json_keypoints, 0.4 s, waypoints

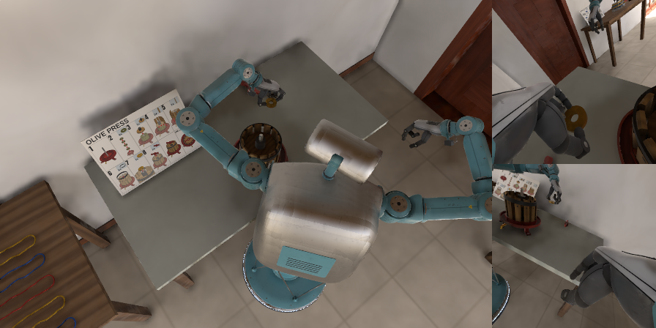R 461 -321 946, -26 22 -94, 64 77 1, 14, tips 15 26 124, 15 67 125, 6 44 74. L 499 254 946, -20 -14 -97, -59 81 1, 27, tips 16 -18 107, 16 -76 107, 7 -45 63. Base. Camera -347 159 2107, 42 10 -90, 25 -97 1
{"right": {"points": [492.4, -347.7, 1058.9, 450.2, -333.7, 946.1, 471.9, -307.6, 946.4], "thumb": [15.3, 26.4, 124.1], "index": [15.2, 67.0, 125.2], "middle": [6.3, 43.8, 74.3]}, "left": {"points": [522.9, 270.1, 1062.8, 485.0, 272.8, 946.6, 512.3, 234.9, 946.2], "thumb": [16.1, -18.4, 106.8], "index": [16.3, -75.6, 107.1], "middle": [6.7, -44.5, 63.2]}, "base": [0.0, 0.0, 0.000]}

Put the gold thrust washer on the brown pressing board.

{"right": {"points": [492.3, -347.7, 1058.9, 450.1, -333.9, 946.2, 471.9, -307.7, 946.4], "thumb": [15.5, 27.0, 124.3], "index": [14.9, 67.3, 125.2], "middle": [6.3, 43.8, 74.7]}, "left": {"points": [392.9, 259.5, 1118.9, 358.4, 271.6, 1003.5, 365.4, 240.8, 1002.5], "thumb": [16.7, -26.1, 104.9], "index": [17.3, -68.0, 105.1]}, "base": [-0.1, 0.0, 0.000]}
